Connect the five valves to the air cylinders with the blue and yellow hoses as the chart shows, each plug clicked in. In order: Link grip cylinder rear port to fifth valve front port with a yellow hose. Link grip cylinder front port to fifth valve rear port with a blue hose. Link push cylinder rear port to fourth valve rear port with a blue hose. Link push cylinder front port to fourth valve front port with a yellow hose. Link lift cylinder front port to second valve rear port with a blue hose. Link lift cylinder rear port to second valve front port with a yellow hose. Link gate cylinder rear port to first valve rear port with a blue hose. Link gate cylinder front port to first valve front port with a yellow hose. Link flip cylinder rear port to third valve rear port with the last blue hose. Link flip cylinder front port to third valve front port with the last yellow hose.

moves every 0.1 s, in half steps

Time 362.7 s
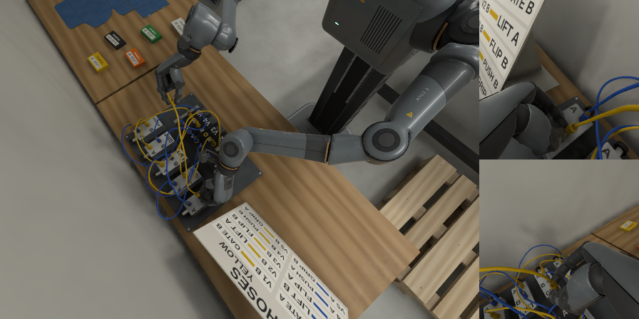C569 R440634349497574433404516521000t517536623i525559625m506545563r486542556e485624460 L459671283429570497469473591000t516460621i524449622m506455564r486457557e573621305

Lt502500501i500499501m500501502r500501502
R494504500 Lt501501501i500498501m500501504r500502503
Lm500501504r500502504
L492514502
Lt501500500i500501500m500500502r500500503
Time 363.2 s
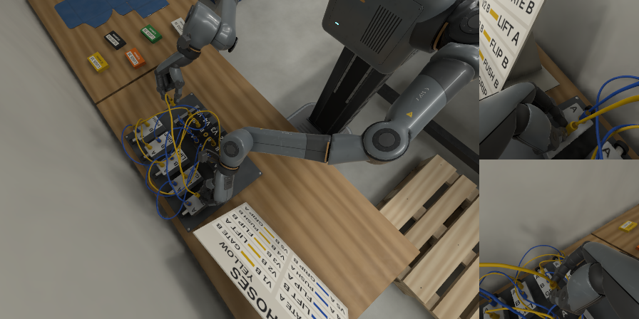C569 R440634349497574433404516521000t517536623i525559625m506545563r486542556e486624460 L459672284429570497469473591000t517459621i524447623m506456568r487459561e573621305

R497504497 L496510501m500500502
L500506502
L504504501
L511498501i500501500
L516490504t500503501i500498501m500500501r500501501
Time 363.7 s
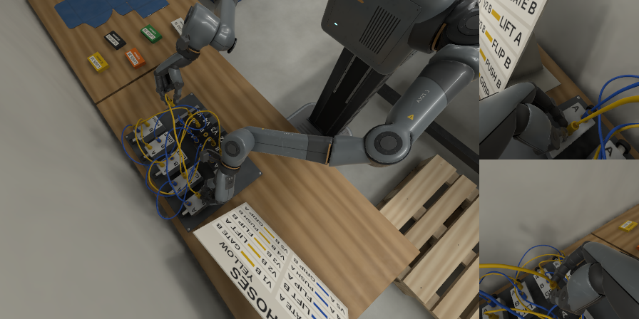C569 R439635349497574433404516521000t517536623i525559625m506545563r486542556e486624460 L460671284429571498469472591000t517460622i524447623m506456570r487459562e575621303

L520482505t500508502i501492502m500500503r500501503e518508489
L521480503t499511502i501488502m500500505r500501504e520512491
R501500498 L519482503t500510501i501490501e516510492
L511490501e509508496
Lt500503500
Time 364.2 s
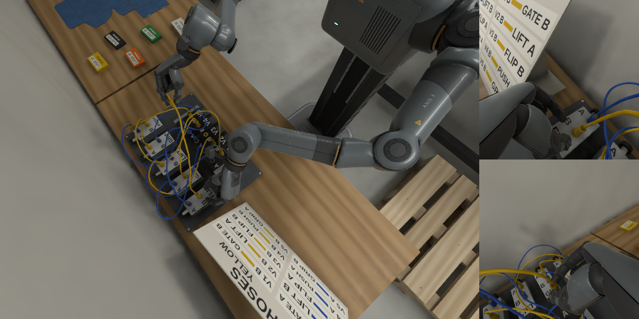C569 R440635348497574433404516521000t517536623i525559625m506545563r486542556e486624460 L465667285430571497469472591009t517472623i525435625m506456575r487460566e580623301

hold
R499498502 L499498502
L499498502
R500500502 L490500501497500497500
L481502497495498495500
